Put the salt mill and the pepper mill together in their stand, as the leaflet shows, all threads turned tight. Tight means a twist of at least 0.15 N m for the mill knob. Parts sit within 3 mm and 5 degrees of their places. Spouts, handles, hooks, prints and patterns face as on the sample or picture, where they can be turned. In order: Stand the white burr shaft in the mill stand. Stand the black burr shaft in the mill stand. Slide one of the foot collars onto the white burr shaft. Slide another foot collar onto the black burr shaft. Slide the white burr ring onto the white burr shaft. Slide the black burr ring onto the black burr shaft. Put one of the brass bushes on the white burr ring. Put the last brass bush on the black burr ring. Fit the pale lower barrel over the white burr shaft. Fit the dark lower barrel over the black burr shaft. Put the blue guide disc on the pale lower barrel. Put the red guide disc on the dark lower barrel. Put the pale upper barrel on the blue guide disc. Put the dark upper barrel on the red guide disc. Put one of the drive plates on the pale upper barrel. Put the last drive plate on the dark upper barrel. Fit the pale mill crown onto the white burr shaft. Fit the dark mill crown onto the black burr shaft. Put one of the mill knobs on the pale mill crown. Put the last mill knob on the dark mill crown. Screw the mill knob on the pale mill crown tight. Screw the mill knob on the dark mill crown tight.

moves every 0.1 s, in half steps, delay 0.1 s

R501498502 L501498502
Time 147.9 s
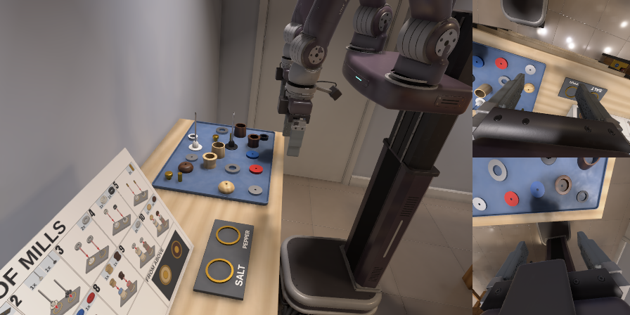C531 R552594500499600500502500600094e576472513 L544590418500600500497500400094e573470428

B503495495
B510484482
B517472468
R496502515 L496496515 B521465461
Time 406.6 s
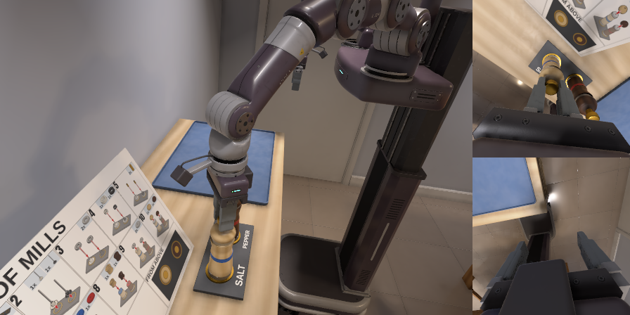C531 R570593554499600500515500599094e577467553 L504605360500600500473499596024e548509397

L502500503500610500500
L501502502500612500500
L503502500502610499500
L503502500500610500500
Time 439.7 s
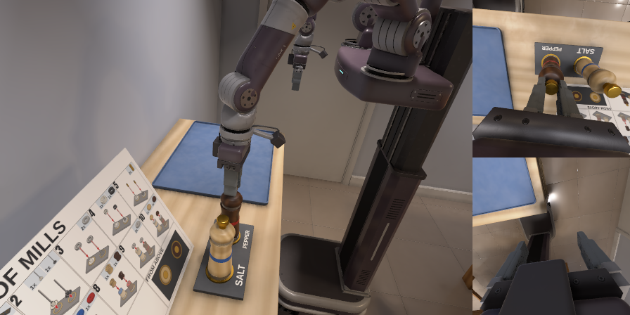C531 R570593554499600500515500599094e577467553 L508605387501600500458500409024e546495410

L504502502500610500500
L501502502500610500500
L501502502502610499500
L501502502502610499500
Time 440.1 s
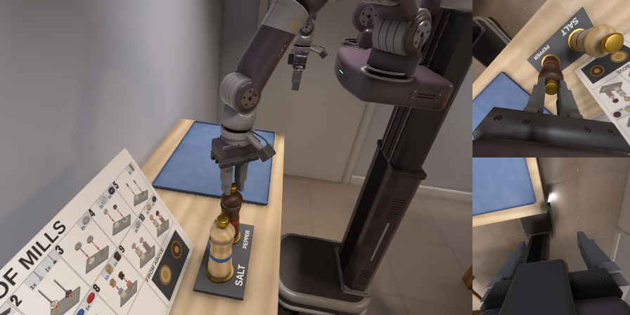C531 R570593554499600500515500599094e577467553 L508605387500600500409500459024e546494410

L504502502501612502500
L504502502501612502500
L504502502500612500500
L502502503502580499500
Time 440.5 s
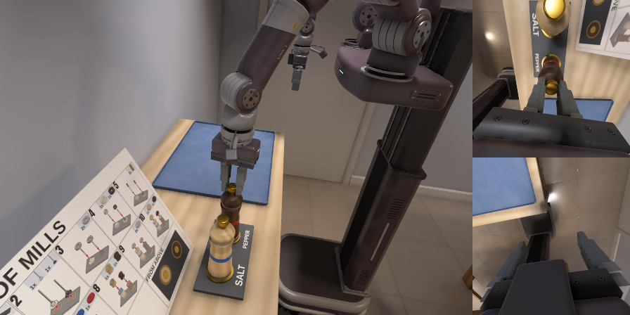C531 R570593554499600500515500599094e577467553 L508605387500600500409500541024e546494410

L502502503502538499500
hold
L504502502
L503498500500500500500
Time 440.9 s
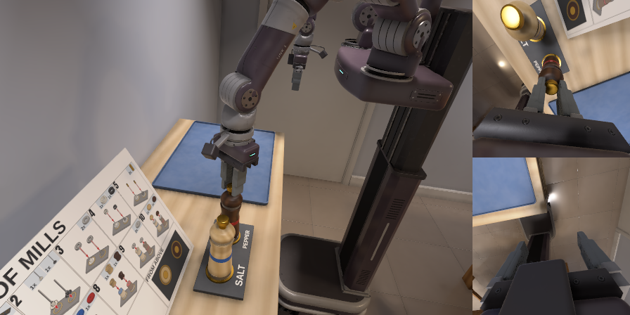C531 R570593554499600500515500599094e577467553 L508605387500600500430500571024e546494410

hold
L501498502
hold
hold
L503498500500500500510
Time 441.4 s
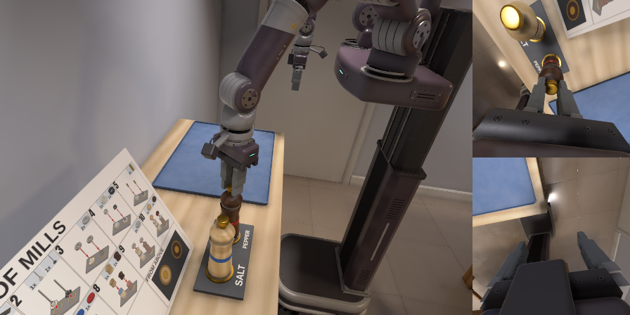C531 R570593554499600500515500599094e577467553 L508605387500600500430500571024e546494410

L503498500500500500509
hold
hold
L502498503500478500500
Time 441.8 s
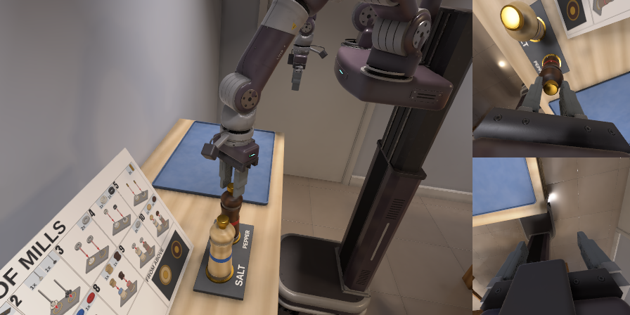C531 R570593554499600500515500599094e577467553 L508605387500600500430500571033e546494410

L504500502500434500500
L504500502498400501500
L503498500498392501500
L501496502500388500500
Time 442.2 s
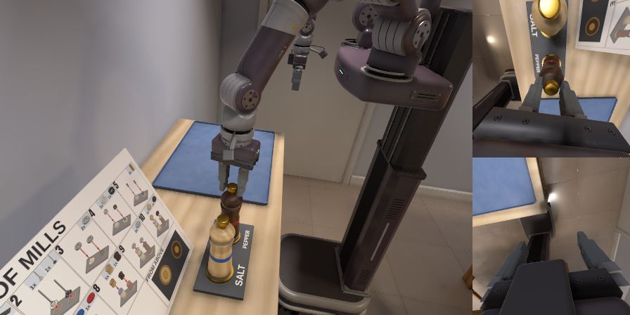C531 R570593554499600500515500599094e577467553 L508606387500600500401500516033e546495410

L501496502500388500500
L504498502499390498500
L504498502499390498500
L501498502498390501500
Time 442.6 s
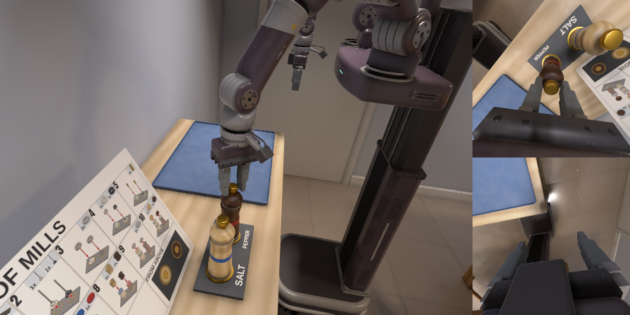C531 R570593554499600500515500599094e577467553 L508606387501600500416501445033e546495410

L501498502498392501500
L504498502500392500500
L504498502500390500500
L503498500500390500500
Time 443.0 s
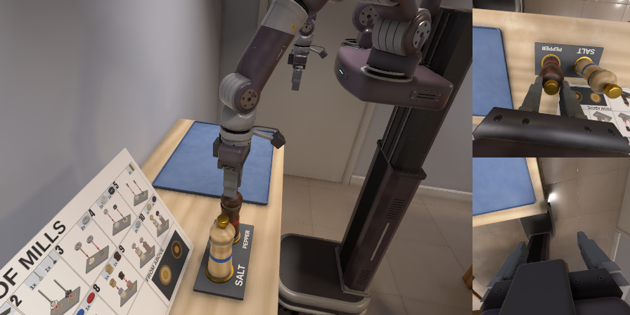C531 R570593554499600500515500599094e577467553 L508606387501600500494500400033e546495410

L501496502500390500500
L501496502500388500500
L503498500500390500500
L504498502499390498500
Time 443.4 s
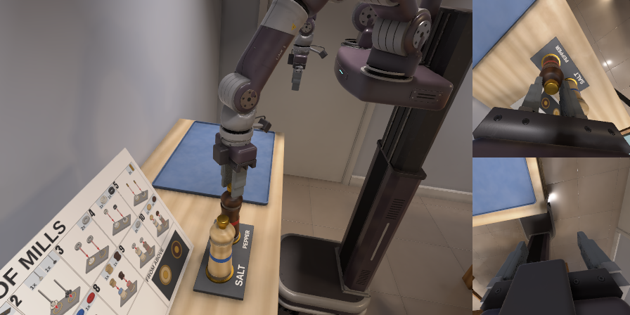C531 R570593554499600500515500599094e577467553 L508606387501600501570500428033e546495410

L502498503499390498500
L501498502498388501500
L501498502498390501500
L503496500500388500500
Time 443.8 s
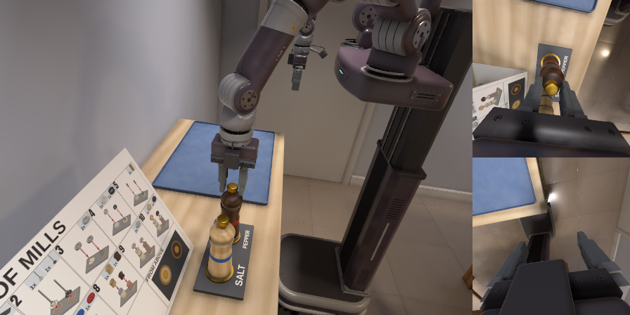C531 R570593554499600500515500599094e577467553 L508606387501600501600499503033e546495410

L503498500500388500500
L501498502498390501500
L502498503498390501500
L502496503500390500500
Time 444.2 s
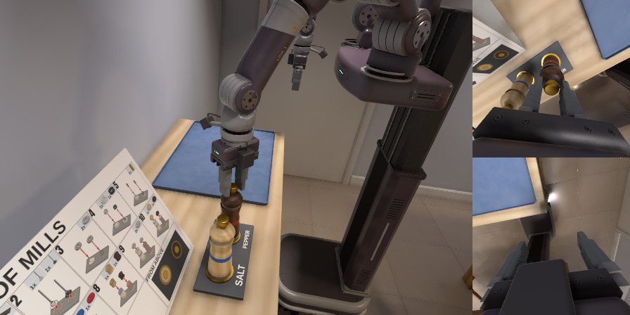C531 R570593554499600500515500599094e577467553 L508606387500600501573499569033e546495410

L503498500500390500500
L503498500499388498500
L503498500499388498500
L501498502498410501500
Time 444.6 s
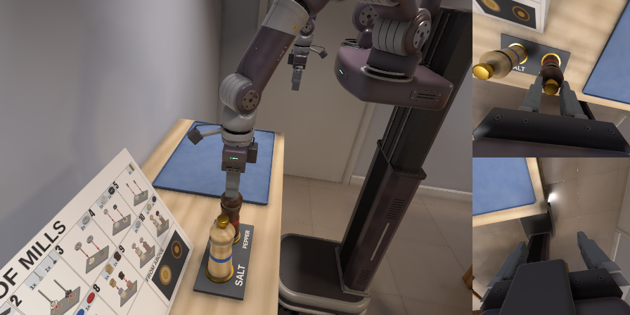C531 R570593554499600500515500599094e577467553 L508606387501600501487499599033e546495410

L501498502498456501500
hold
hold
L503496500500500500500
L503498500500500500467
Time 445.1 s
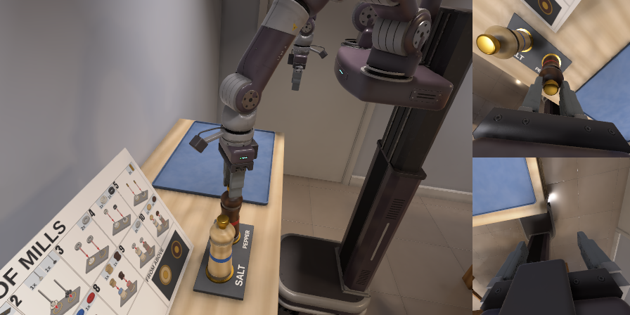C531 R570593554499600500515500599094e577467553 L508606387500600501468499595033e546495410

hold
L502498503
hold
L502498503500520500500
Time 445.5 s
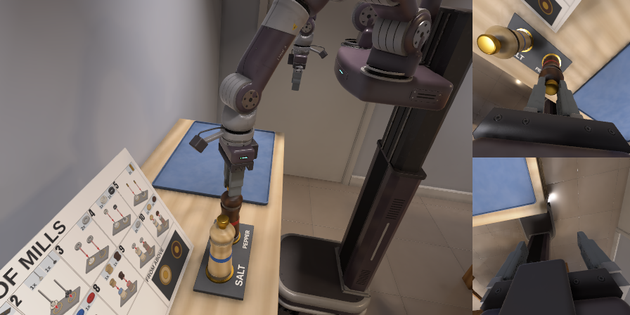C531 R570593554499600500515500599094e577467553 L508605387500600500468500595024e546495410

L503500500501564502500
L503500500501598502500
L502502503500608500500
L502502503500612500500
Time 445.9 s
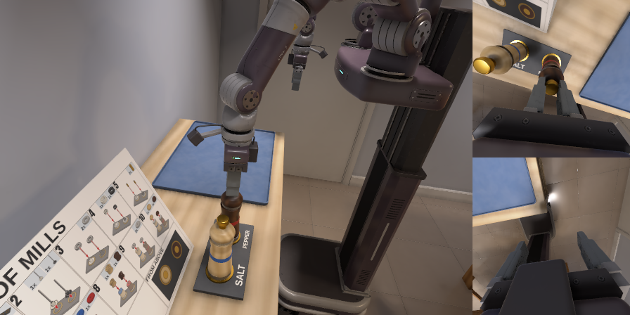C531 R570593554499600500515500599094e577467553 L508606387500600501519499598024e546495410

L504502502502612499500
L503502500502610499500
L504502502502610499500
L504502502502612499500
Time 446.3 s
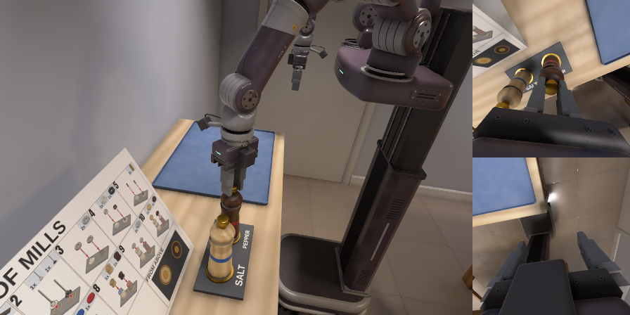C531 R570593554499600500515500599094e577467553 L508606387500600501579499561024e546495410

L504502502502610499500
L504502502502610499500
L504502502502612499500
L504502502502612499500
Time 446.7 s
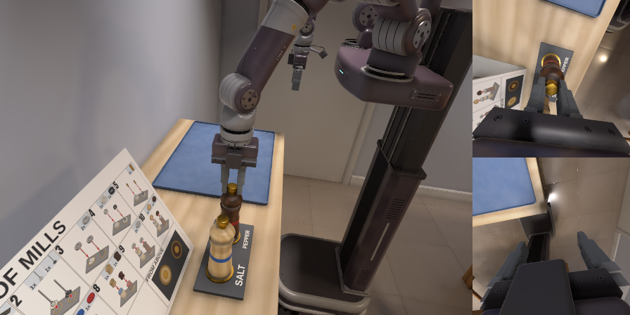C531 R570593554499600500515500599094e577467553 L508606387501600501596499472024e546495410

L503502500502612499500
L503502500502612499500
L503502500500612500500
L504502502500610500500
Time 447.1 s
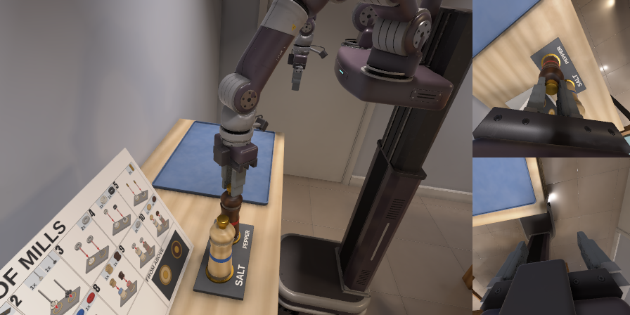C531 R570593554499600500515500599094e577467553 L508606387501600501544500410024e546495410

L503502500500612500500
L503502500500612500500
L503502500500612500500
L501502502500612500500
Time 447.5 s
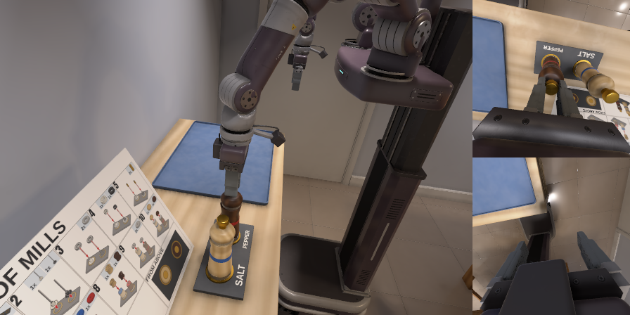C531 R570593554499600500515500599094e577467553 L508606387501600500463500407024e546495410

L501502502500612500500
L503502500500610500500
L504502502502612499500
L502502503502614499500
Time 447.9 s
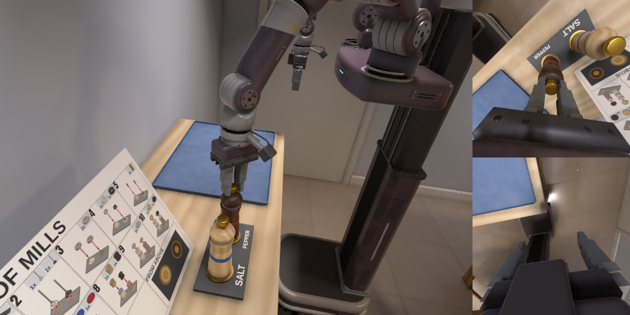C531 R570593554499600500515500599094e577467553 L508606387500600500406500465024e546495410

L502502503500612500500
L504502502500612500500
L504502502502612499500
L503502500502590499500
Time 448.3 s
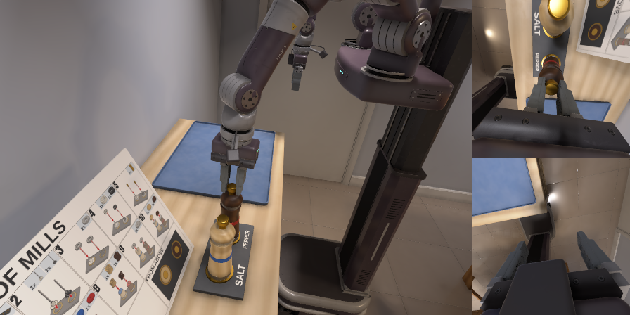C531 R570593554499600500515500599094e577467553 L508606387500600500411500546024e546495410

L504502502500546500500
L504502502500514500500
hold
hold
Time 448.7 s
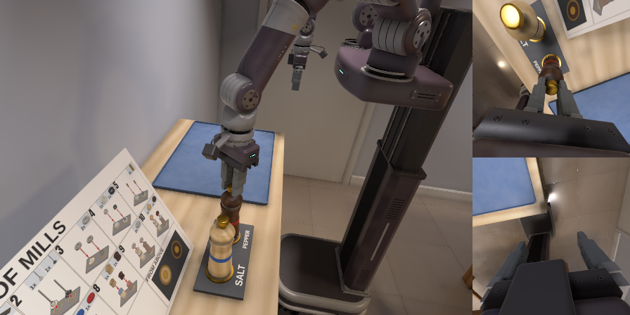C531 R570593554499600500515500599094e577467553 L508606387500600500430500571024e546495410

L503498500500500500500
hold
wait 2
L501498502500500500510
L501498502500500500509
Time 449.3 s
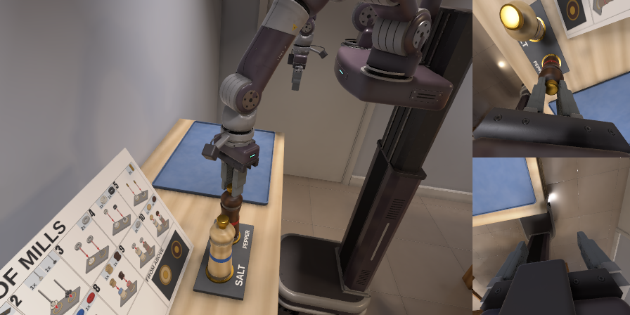C531 R570593554499600500515500599094e577467553 L508606387500600500430500571034e546495410

hold
hold
L504498502500486500500
L504498502500444500500
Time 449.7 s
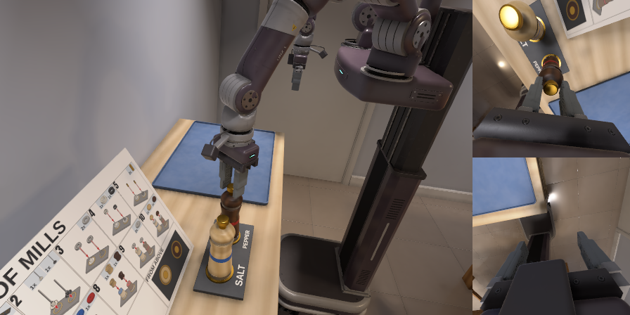C531 R570593554499600500515500599094e577467553 L508606387500600500427500569033e546495410

L504500502500406500500
L503498500500392500500
L503496500499390498500
L501494502499390498500
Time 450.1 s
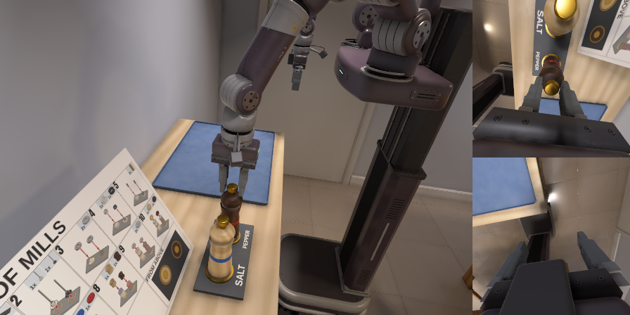C531 R570593554499600500515500599094e577467553 L508606387500600500400500500033e546495410

L501496502497390500500
L503496500498388501500
L504498502500388500500
L504498502500390500500
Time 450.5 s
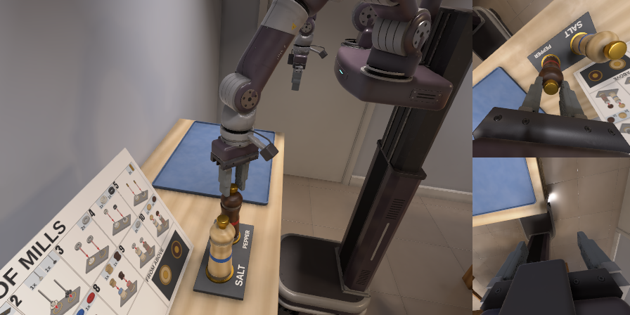C531 R570593554499600500515500599094e577467553 L508606387501600500433501426033e546495410

L501498502499388498500
L501498502499390498500
L502498503500388500500
L504498502498388501500
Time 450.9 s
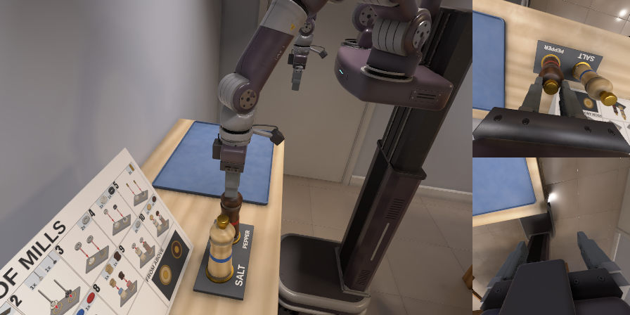C531 R570593554499600500515500599094e577467553 L508606387502600500499500400033e546495410

L503496500498402501500
L503496500500446500500
hold
L502500503500498500500
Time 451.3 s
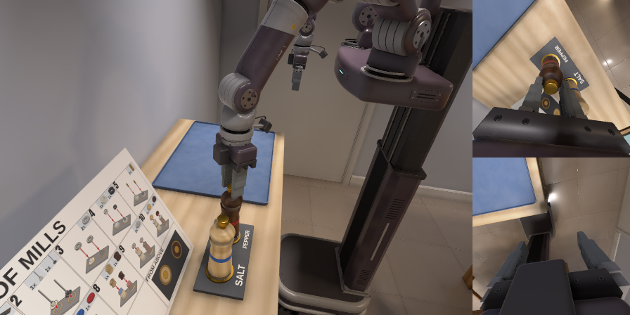C531 R570593554499600500515500599094e577467553 L508605387502600501553500415033e546495410

hold
hold
L503496500500500500467
hold
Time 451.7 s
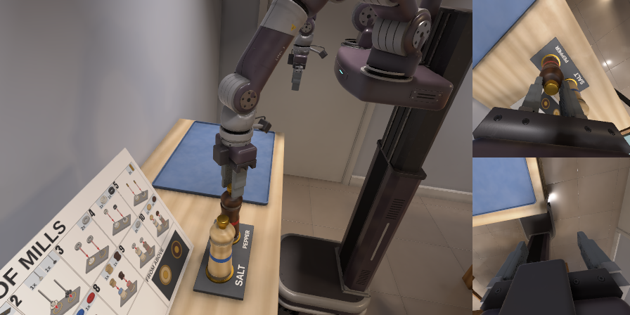C531 R570593554499600500515500599094e577467553 L508606388502600501553500415033e546495410

hold
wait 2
L501500502
L501500502500512500500
L503502500500548500500
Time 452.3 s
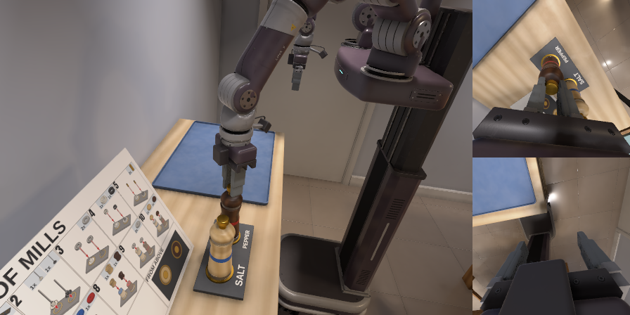C531 R570593554499600500515500599094e577467553 L508606387502600501552500415024e546495410

L503504500501580502500
L501504502501594502500
L501506502500594500500
L504508502500594500500
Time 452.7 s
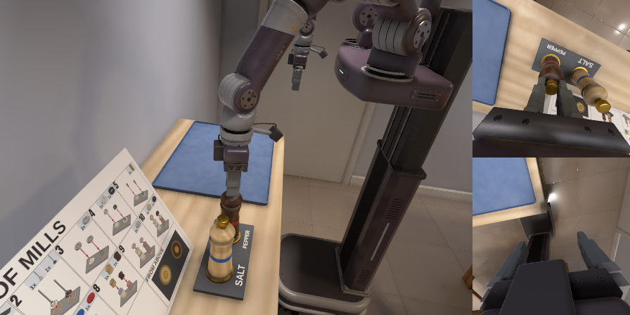C531 R570593554499600500515500599094e577467553 L508606387501600500489500401024e546495410

L504508502502596499500
L503510500502596499500
L501512502502592499500
L504512502502584499500
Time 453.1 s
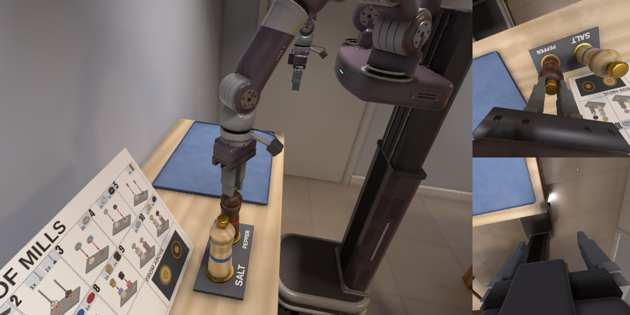C531 R570593555499600500515500599094e577467553 L508606387501600499428500431024e546495410

L504512502502578499500
L504512502502572499500
L502512503502572499500
L504514502502574499500
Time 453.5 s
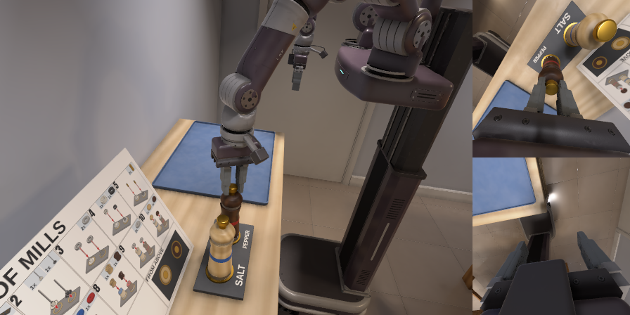C531 R570593554499600500515500599094e577467553 L508606387500600500402500480024e546495410

L504514502502574499500
L504514502500572500500
L504514502500568500500
L504514502502550499500
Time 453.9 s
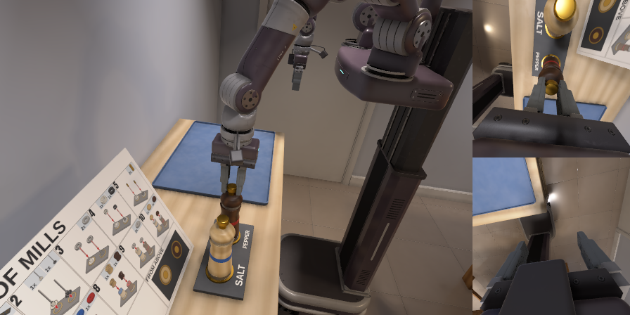C531 R570593555499600500515500599094e577467553 L508606387500600499405500532024e546495410

L504516502502534499500
L504516502502528499500
L505516504502526499500
L500500500500490500500
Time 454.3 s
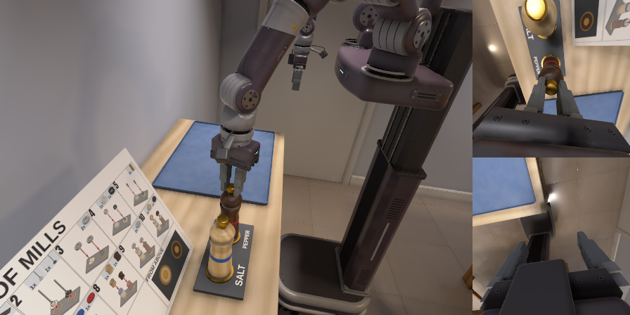C531 R570593555499600500515500599094e577467553 L508606387499600500414500551024e546495410

hold
L499500498
hold
hold
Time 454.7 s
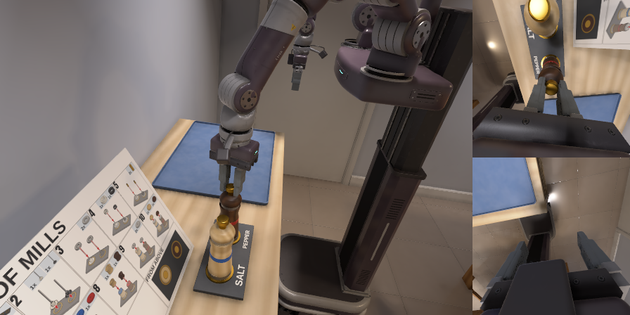C531 R570593554499600500515500599094e577467553 L507606387500600500410500543024e546495410

L503500500500500500510
L502500499500500500509
hold
hold
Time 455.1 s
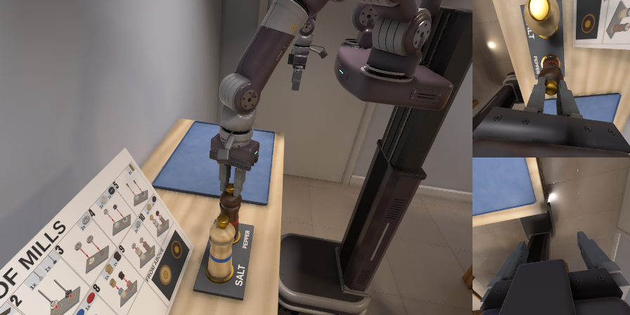C531 R570593554499600500515500599094e577467553 L507606387500600500410500543024e546495410

L503500500
hold
hold
hold
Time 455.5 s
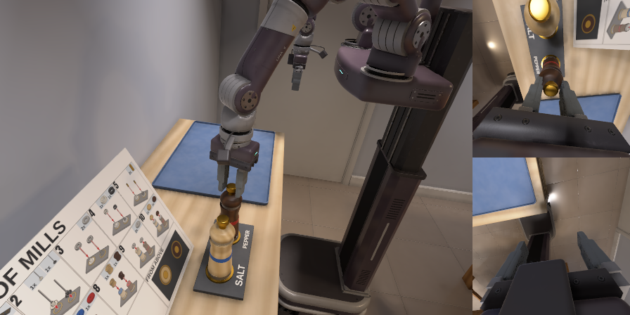C531 R570593554499600500515500599094e577467553 L507606387500600500410500543033e546495410

L504488502
L505472504
L515452511500500500509
L534434520
